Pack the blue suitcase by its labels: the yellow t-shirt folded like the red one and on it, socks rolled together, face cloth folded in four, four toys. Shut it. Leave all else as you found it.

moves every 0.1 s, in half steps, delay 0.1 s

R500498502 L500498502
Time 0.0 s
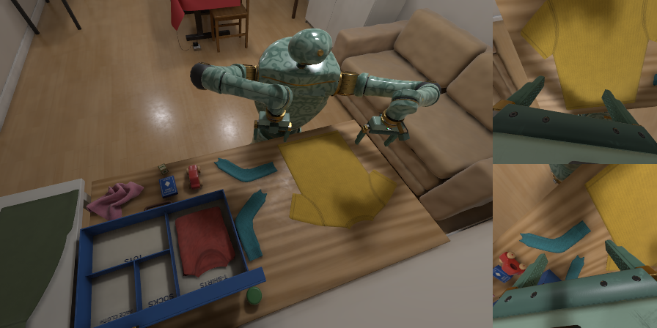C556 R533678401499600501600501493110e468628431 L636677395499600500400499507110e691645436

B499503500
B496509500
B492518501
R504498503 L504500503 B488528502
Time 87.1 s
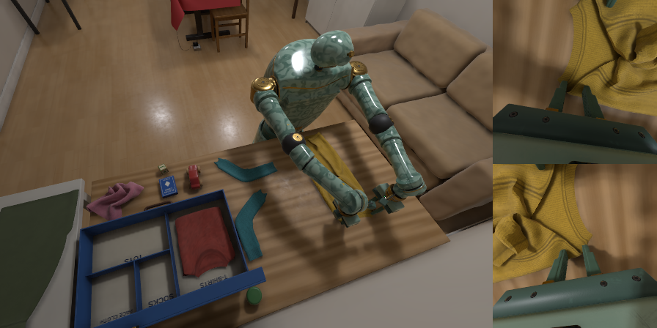C556 R611727334522597507530500405029e554669387 L645727343478597493471500596030e654674419

R502506500 L500504502
R502506502 L500506500
hold
hold
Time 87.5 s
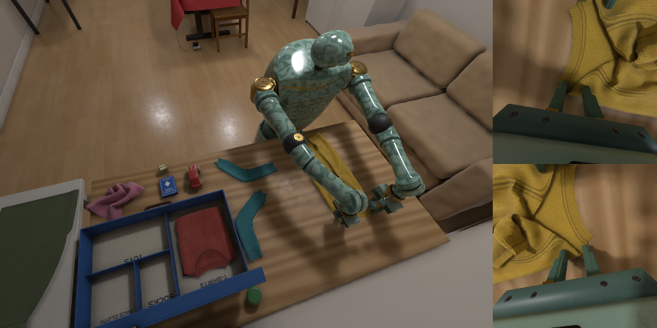C556 R611727334522597507530500405029e555670387 L644728343478597493471500596030e653674419

R502506500 L500504500
L500506500
R502506502500500500496 L500506500498498500495
R499506504 L500506502
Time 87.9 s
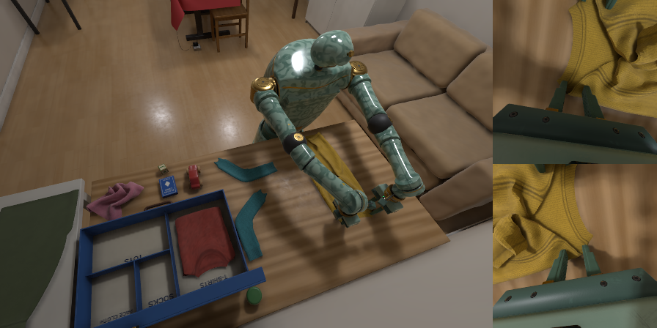C556 R611728334522597507530500405029e555670387 L644728343479597493471500596030e653674419

R499506504500500500495 L499506504500500500494
R499506504 L497506506
R499506504500500500496 L499506506500500500497
R499506506 L499506506
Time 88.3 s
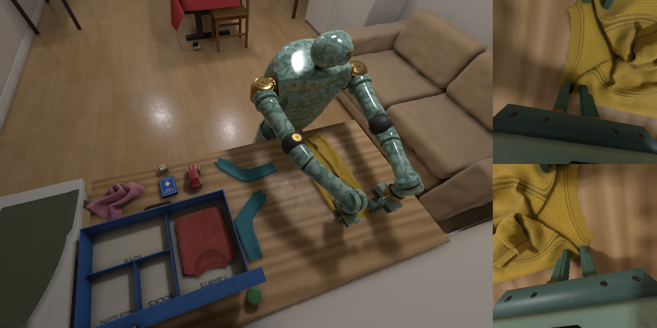C556 R611728335522597507530500405020e553670386 L644728344479597493470500595020e657677420

R499506506500500500496 L499506504500500500495
L499506506
R499506504500500500494 L499506506500500500494
R499506508500500500494 L497506508500500500494
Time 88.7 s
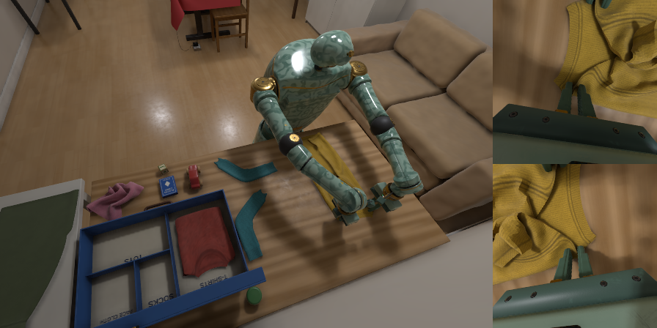C556 R611728336522597507530500405012e551669386 L644728345479597493470501595012e659680421

R499506508500500500495 L499506508
hold
L500506502502500500500
hold
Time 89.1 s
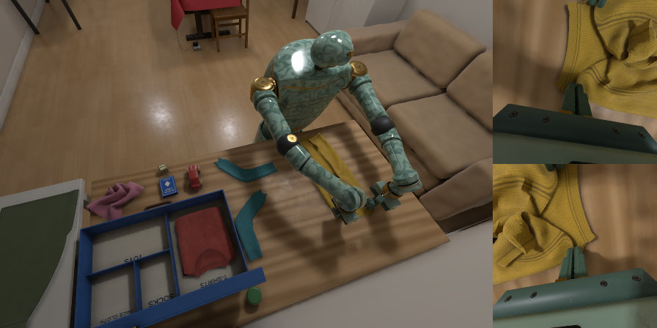C556 R610728337522597507530500405002e548669385 L644728346479597492470501595003e662682422

hold
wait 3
L500500500
hold
hold
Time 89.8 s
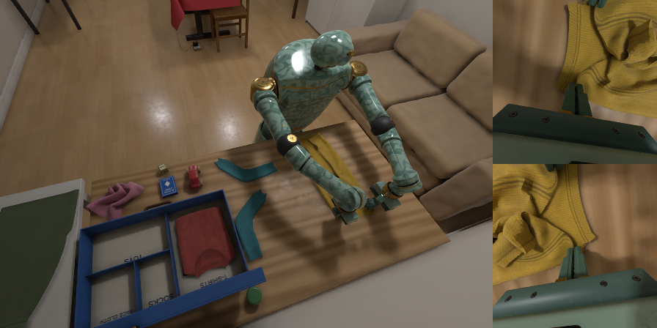C556 R610728337522597507530500405002e548669385 L643728346479598493470501595003e661681421

hold
L500500500
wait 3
L500500500500500500506
hold
hold
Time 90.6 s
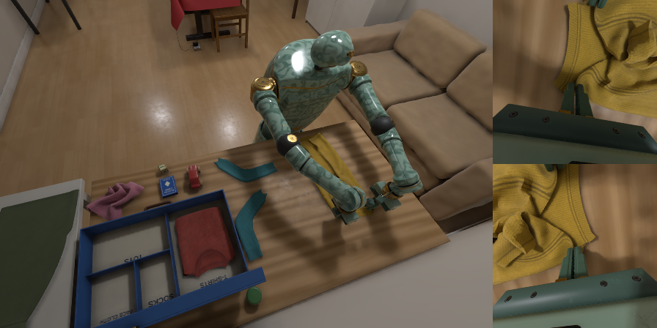C556 R610728337522597507530500405002e548669385 L643728346479598493470500595005e661681421

L500500502500500500495
hold
L500500500
hold
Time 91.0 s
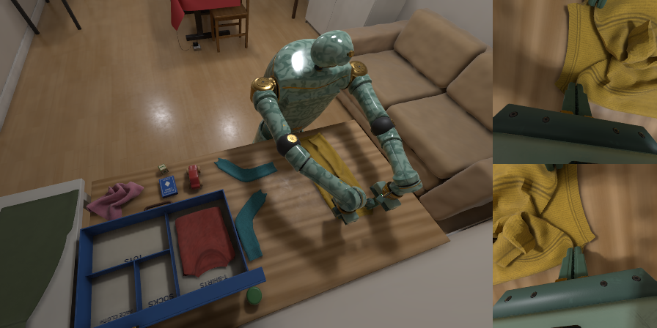C556 R610728337522597507530500405002e548669385 L643728346479598493470500595003e661681421

hold
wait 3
R497494504496500499500 L499492504496500499500
R497480506490500498500 L501482506490500498500
R497462508485500495500 L500468510486500498500
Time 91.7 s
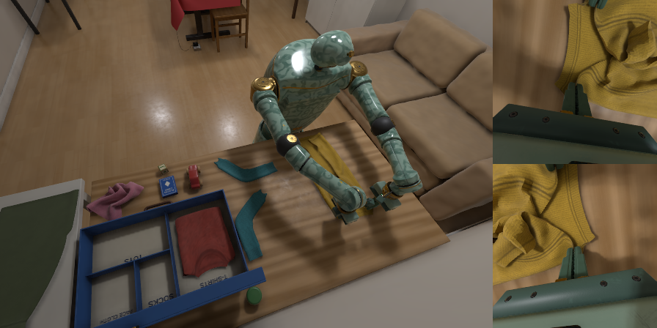C556 R610727337522597506530499405002e547669384 L643727346479598492470501595002e662681422

R494450509483500495500 L499454514483500495500
R492446511481500494500 L499448516481500494500
R492448513481500494500 L499450516481502494500
R492450513479500492500 L501452516479502494500
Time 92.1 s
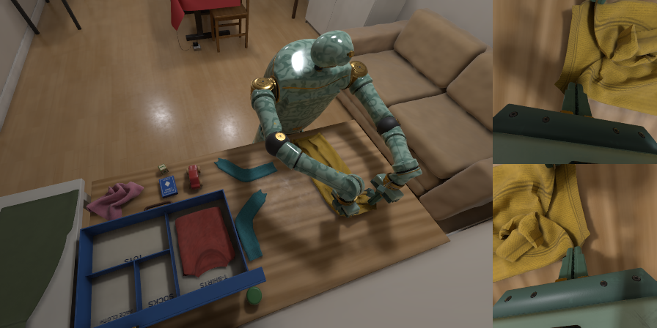C556 R609718338525597493529486405002e535663382 L644718348483596480470515594002e672685426

R492450513477500492500 L501452516477500494500
R492450513475500491500 L503454517475500493500
R492452513475500493500 L501454516475500493500
R489456514475500493500 L501456518477500494500
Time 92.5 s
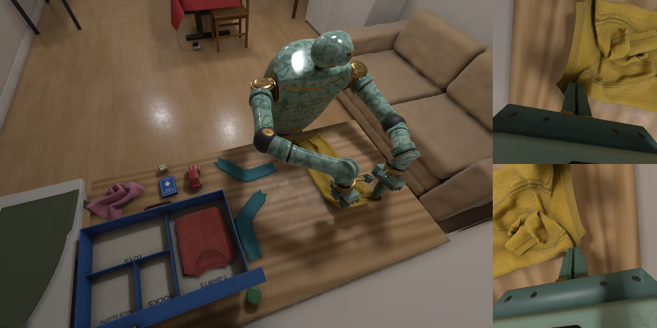C556 R607709341530593480528471409002e524658382 L644710351487593466472529591002e681686431

R489456514477500494500 L503458517477500494500
R492466513483500495500 L503466515481502494500
R495476507487500496500 L502476511487500496500
R497488504 L501488504
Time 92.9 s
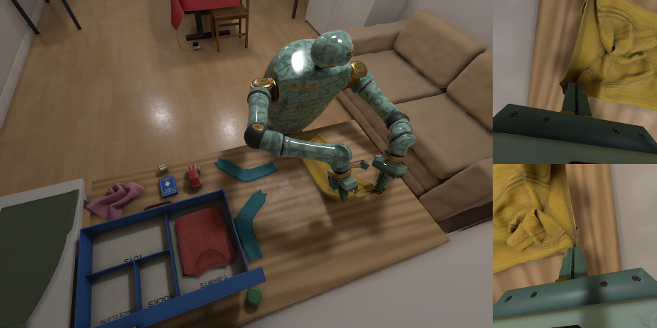C556 R605699344535586463526453416002e516654384 L644700355492586449474548584002e686686435

L500496502498500500500
hold
hold
hold
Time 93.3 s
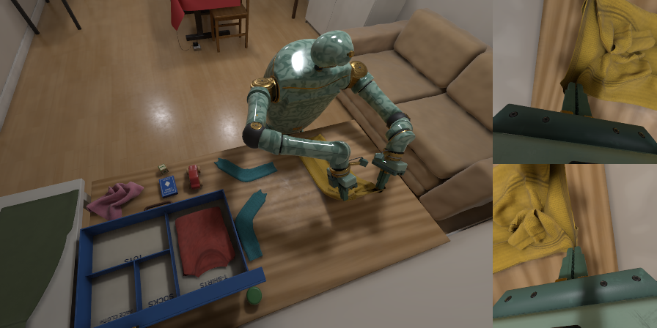C556 R605698344536584460525450417002e515653384 L644699355493584447474550583002e687686435

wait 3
B497500500
B490500500
B479500500
R497496506498500500500 L499494504 B468500500
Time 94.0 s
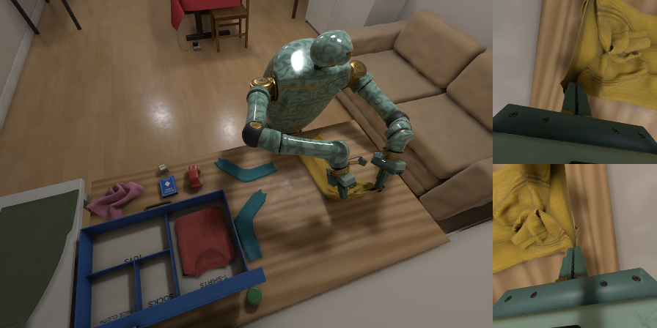C556 R604699345536585461525451417002e515653385 L644699357493584447474550583002e687686437

B457500500
B449500500
B442500500
R500496502 B436500500
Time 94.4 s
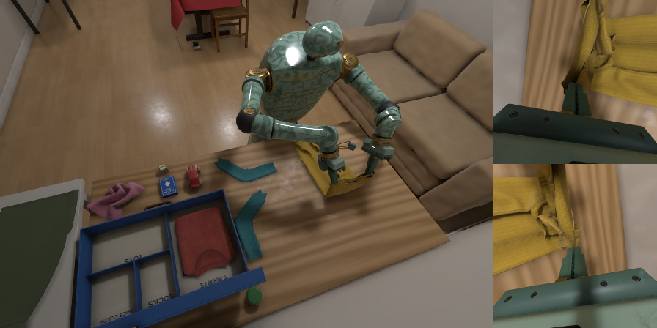C556 R598698365536584460525450417002e509654402 L638699376493584447474550583002e682686453

B432500500
B432500499
B433500499
B435500500
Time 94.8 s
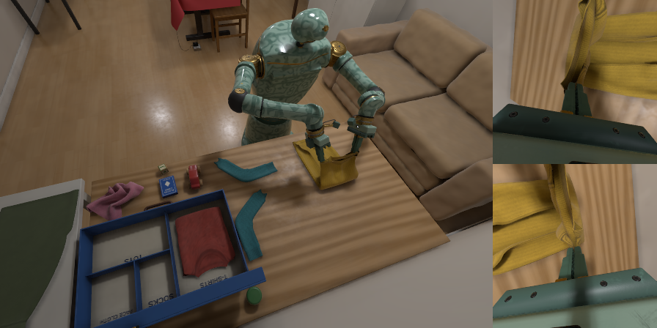C556 R589698392536584460525450417002e501653428 L629698403493584446474550583002e673686480

B440500500
B447500500
B456500500
B466500500
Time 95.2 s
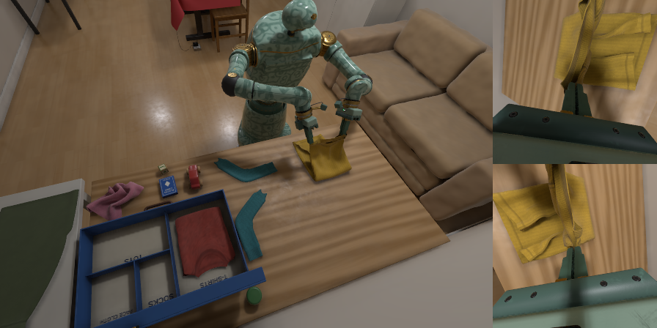C556 R582698415536584460525450417002e493653453 L622698426493584446474550583002e666686504

B477500500
B488500500
hold
hold
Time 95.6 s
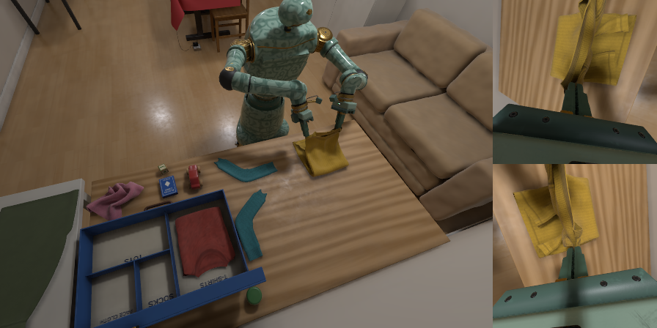C556 R580698423536584460525450417002e490653463 L620698434493584446474550583002e663686514

hold
hold
R499504508496500499500 L499504508496500499500
R498514512494500499500 L496514513492500497500
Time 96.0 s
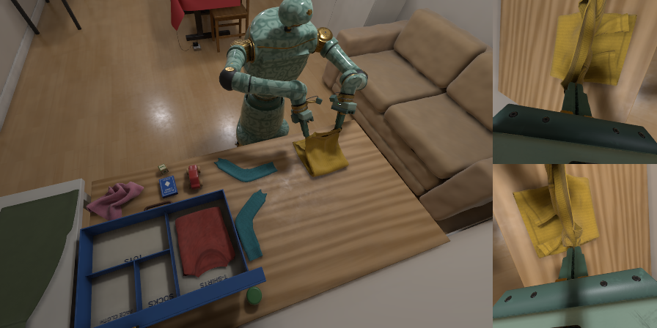C556 R580698423536584460525450417002e490653463 L620698434493584447474550583002e663686514

R494522519491500496500 L494520519491500496500
R494526523489500496500 L494524523489500496500
R494528523487498496500 L493526525487500496500
R494528521486498498500 L493528525485500495500
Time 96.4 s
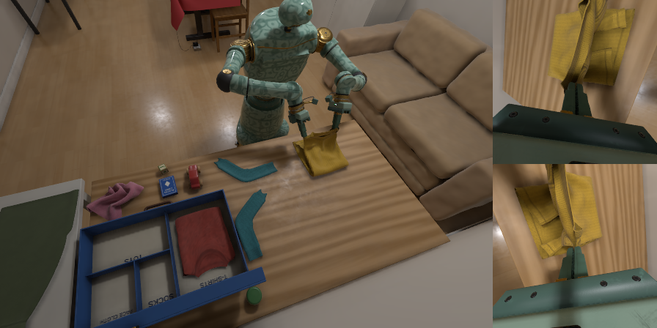C556 R579703427538580454524443421002e487656463 L618703438495580440476557578002e665691518

R494530521488500498500 L494530523486500498500
R496532524490500498500 L494530521488500498500
R494532521490502498500 L494530521491500496500
R494532521492502499500 L492532521491500496500
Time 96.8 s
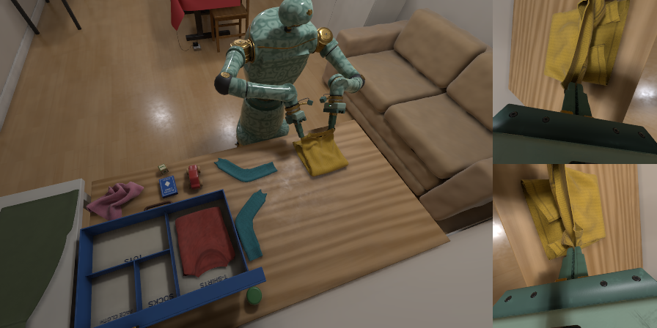C556 R578710431540575448523437426002e484660463 L617710443497574433477565573002e667698523

R494532519494502501500 L492534519491500496500
R496534520494502501500 L494534519490500498500
R496534520492502501500 L494534519492500499500
R494532519 L495532517492500499500
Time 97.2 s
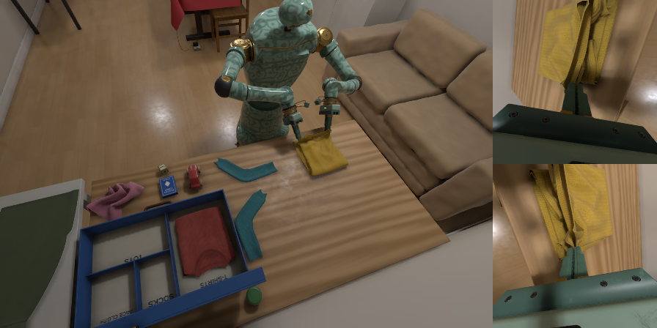C556 R577717435539573443522433429002e484664463 L616717447499569428479570568002e668705529

R496526513496500501500 L496526513494500497500
R496518509496500499500 L496518509494500497500
hold
L500502502
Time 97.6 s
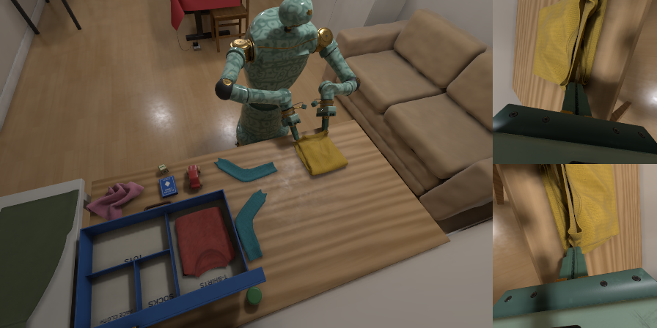C556 R576722437539571441521431431002e485667463 L615722449500566425480573565002e668709533

hold
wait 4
R500500502500500500510 L498498502500500500510
R498500502500500500511 L496498501500500500511
R495500503e502488500 L494498501
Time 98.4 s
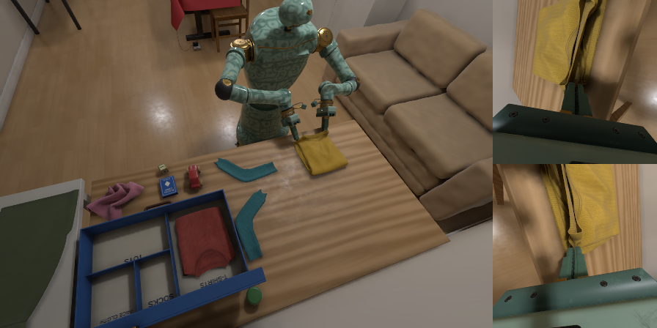C556 R576722437539571441521431431008e484667463 L615723449500566425480573565013e668709533

R495498507500500500506 L493498505500500500506
R491496515502502502500 L496498513
R486496522504502503503 L496496524
R482490531507502505500 L497490538
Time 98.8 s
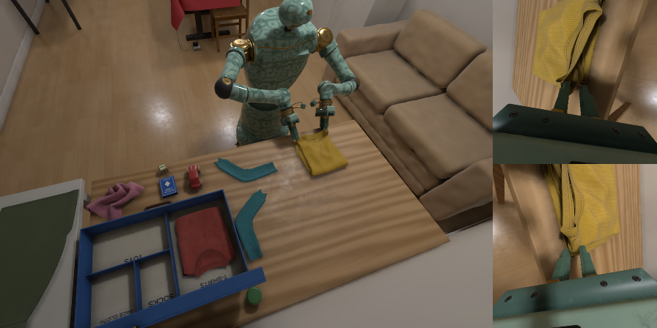C556 R574722439538571441521431431019e484665463 L614722450500566425480573565019e668710533

R479484537511502506500 L500486547502500500505
R482476529513502504500 L505478538509500504500
R483472517515500505505 L512472525519500506503
R482464507517500505500 L514462515525500507500
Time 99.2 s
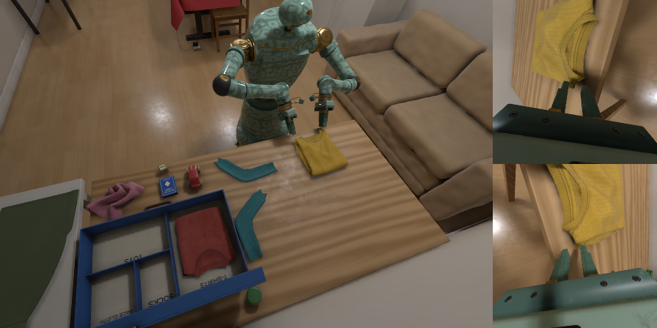C556 R570719445535576446523437426022e482662463 L614720458499568427479571567024e670709535

R483456503517500505500 L516456513525500507500
R486450501517500505500 L516450511523500506500
R487452502515500505503 L517450509521498506503
R490462500511500504500 L513460504517498505500
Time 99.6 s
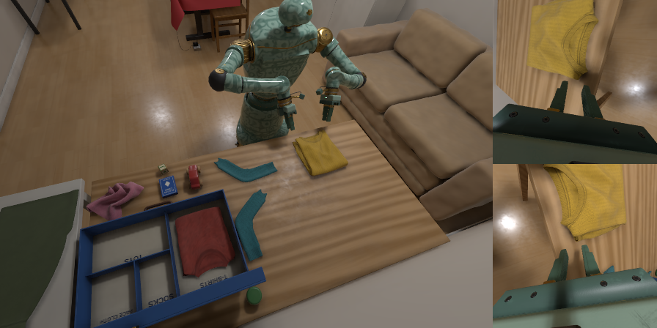C556 R567711446532584456525447419027e478656465 L617711461495579440476558578027e673699531

R492472499508500501500 L509472504511500504500
R496486499 L506484503
hold
hold
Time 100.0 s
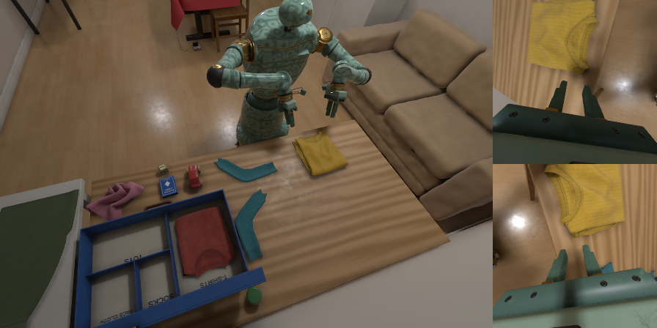C556 R565705446530587461526453416030e476653466 L619705462493584447474550583030e675692528

hold
R500498502
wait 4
B501500500
B503500500
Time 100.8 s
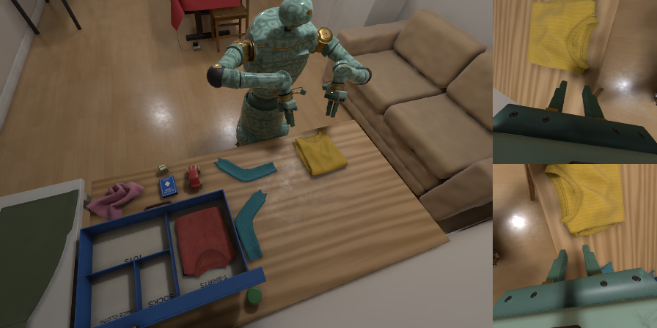C556 R565705446530587461526453416030e477653466 L619705462493584447474550583030e675692528

B506500500
B508500500
B509500500
B511500500
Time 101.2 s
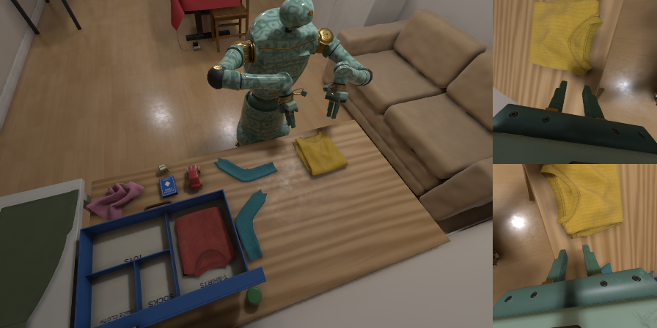C556 R566705444530587461526453416030e477653464 L620705460493584447474550583030e676692526

B513500500
B514500500
B516500500
B517500500
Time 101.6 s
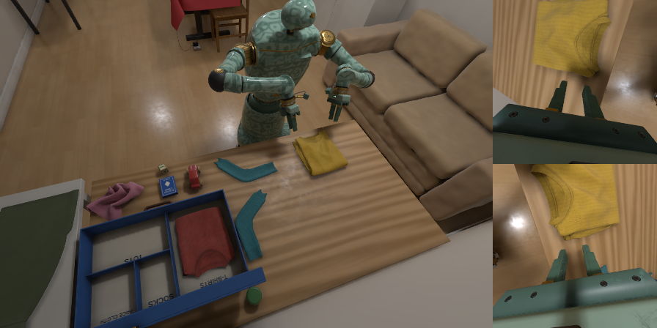C556 R568705438530587461526453416030e479653459 L621705454493584447474550583030e677692521

B518500500
B519500500
B520500500
B521500501
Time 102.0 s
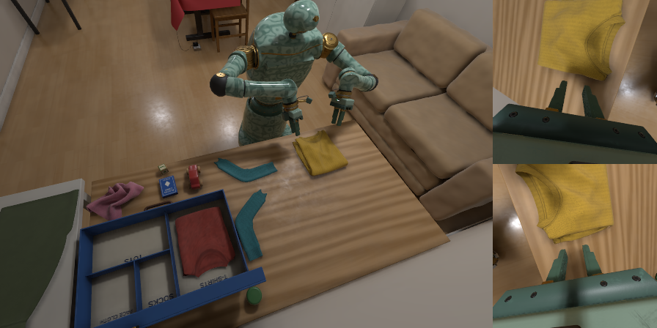C556 R570705431530587461526453416030e481653452 L624705447493584447474550583030e680692514

B521500501
B521500500
B521500500
B521500500
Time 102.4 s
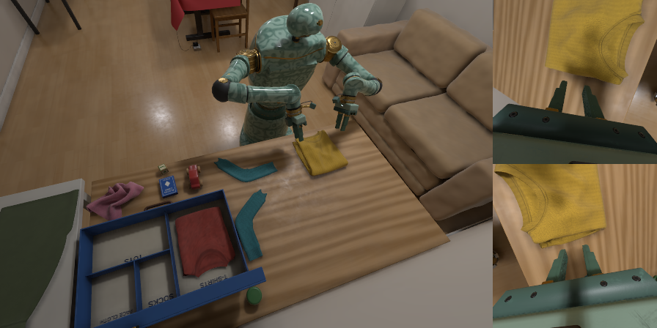C556 R573705422530587461526453416030e484653443 L626705438493584447474550583030e682692506

B521500500
B521500500
B520500500
B519500500
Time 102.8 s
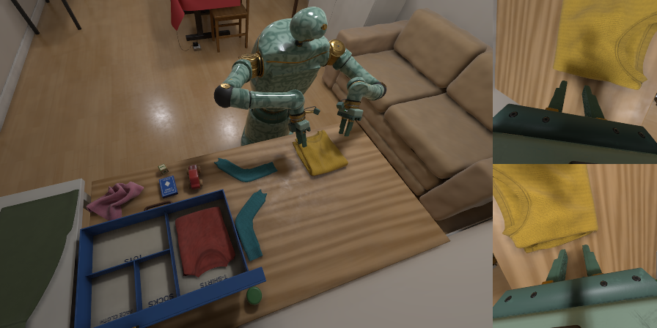C556 R576705414530587461526453416030e486653435 L629705430493584447474550583030e685692497

B517500500
B516500500
B515500500
B514500500
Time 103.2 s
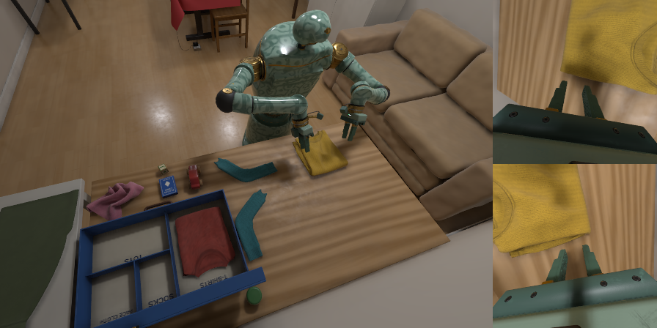C556 R578705407530587461526453416030e489653428 L631705423493584447474550583030e687692490

B513500500
B511500500
B509500500
B507500500
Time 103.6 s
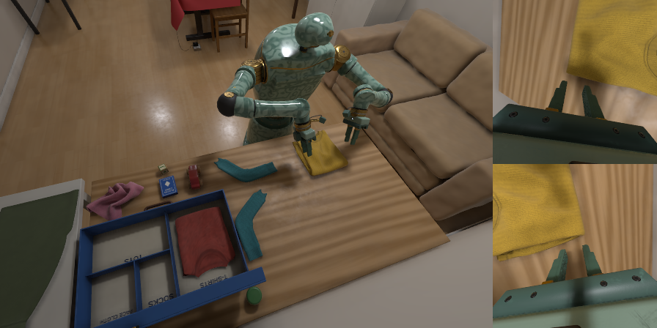C556 R579705402530587461526453416030e490653423 L633705418493584447474550583030e689692485

B505500500
hold
hold
hold
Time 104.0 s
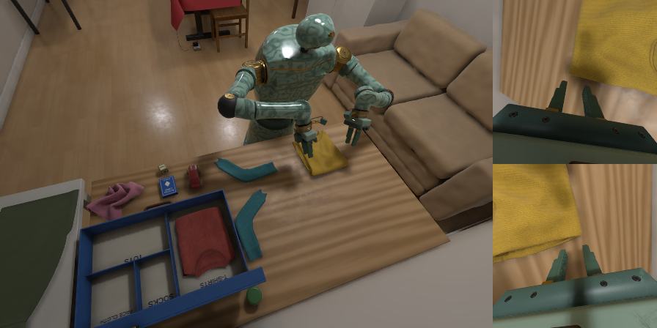C556 R580705400530587461526453416030e491653420 L633705416493584447474550583030e690692483

hold
L498500500500498500503
R494498499502500500500 L494498501504494503500
R488496498504500501503 L489498502506488503509
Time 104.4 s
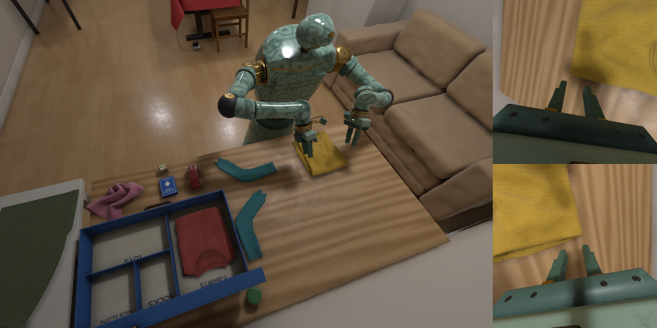C556 R580705400530587461526453416030e491653420 L633705416493584447473550582033e689692483

R482496497504500501500 L481498503509478506500
R481496494506500501500 L475498504513472508506
R479496494506500501500 L475498504513472508500
R477496494506500501500 L475498504513472508507
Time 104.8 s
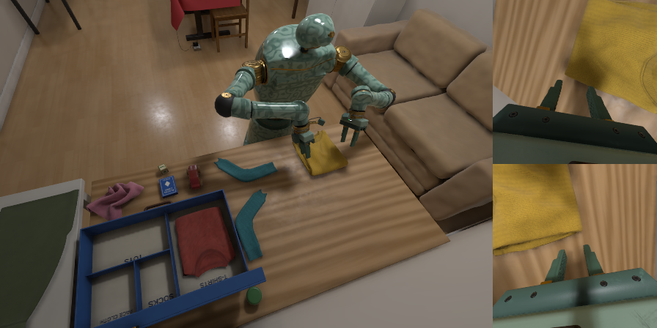C556 R577704399530588464527456414033e488653422 L630705416496587452460543581047e687687478

R477496494508500501500 L477498504515470509500
R477496494508500501503 L475498504514470511507
R477498494506500501500 L477498504512472510500
R477496494506500501500 L477498504513472508507
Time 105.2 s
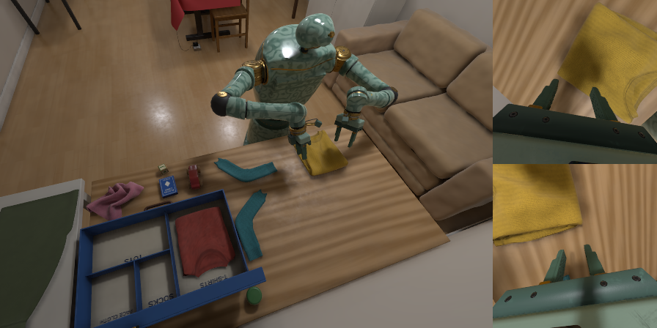C556 R572704398529590469527461412036e484653423 L624705417500592460440532574061e683680472

R479496494508500501500 L477498504513472508500
R477496492508500501500 L477498502515470509506
R479498492506498501500 L477498502514470511500e479482482
R479496492506500501503 L477498504512470510507
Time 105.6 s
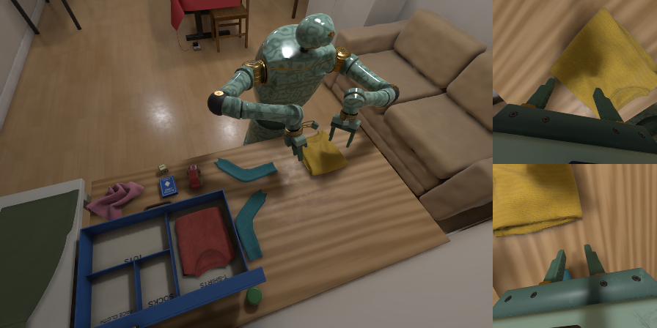C556 R567703396528592474528466410036e481654425 L619705417501596471422519560074e679673468

R477496494508500501500 L479500504513472508500
R477496494508500501500 L479498504513472508507
R477496492506500501500 L479498504513472508500
R479496492506500501500 L481498505513470508504
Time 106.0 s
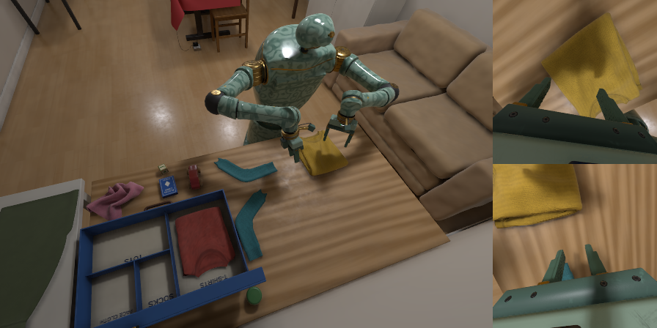C556 R562703394528594479528471408039e478654426 L614705418500598480410508543088e675669465

R479496492508500501500 L481500505511470508500
R479496492508500501503 L479500504509470506503
R477496492508500501500 L477502504509470504500
R477496490510500502500 L477504504508468501503
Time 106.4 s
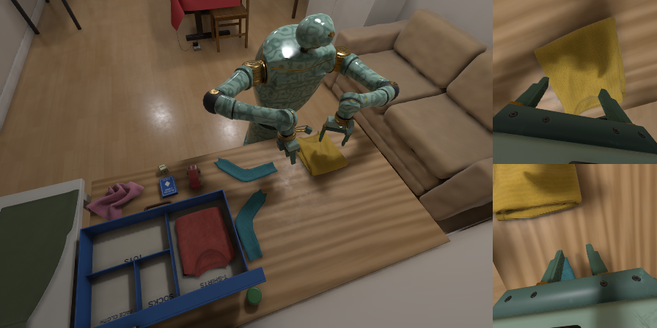C556 R558702392527595484529476407042e476654427 L610705418498599488403501522095e672665462

R478496488510500502500 L477508506506468499500
R480496488508500501500 L477508504506468501503e477492490
R479496490508500501500 L479512504508468501500e479498490
R477498490510500502503 L483516505508468501503e481498491
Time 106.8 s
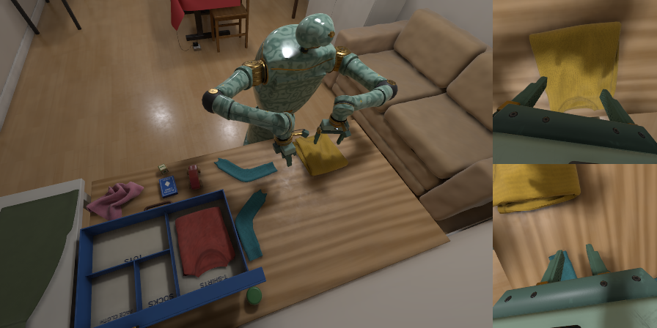C556 R553701389526596491529483406042e475654428 L605707419500600493400499498101e667662460

R477498490510500502500 L485518505506468501500e485498493
R479496490509500504500 L489522504506468501500e487502494
R479496494511500504500 L493538503506476501500e491518494
R479500494515500505500 L498556502504484501500e496534497
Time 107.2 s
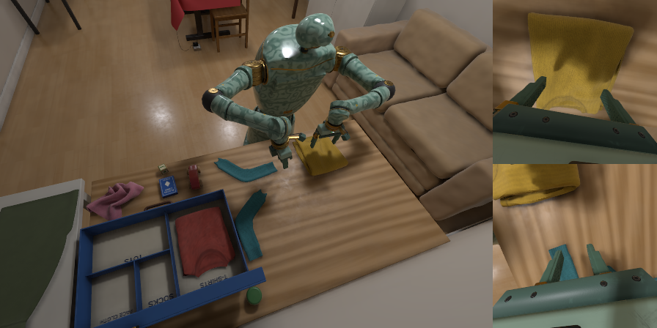C556 R549701387524597498529491405045e475653428 L602712420500600499403500475104e664662458

R483500495513500504500 L500554500e500536500
R490498498509500504500 L500540502e500530500
R496498501 L500520502
L500506502
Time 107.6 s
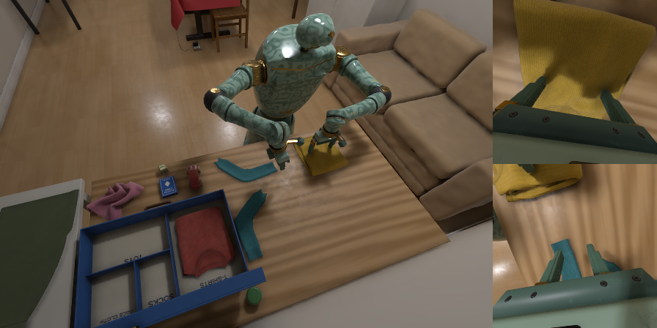C556 R546701386522597506529499404045e477652427 L602721420500600500405500470104e663668458

hold
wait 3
R500500500
hold
R500500500
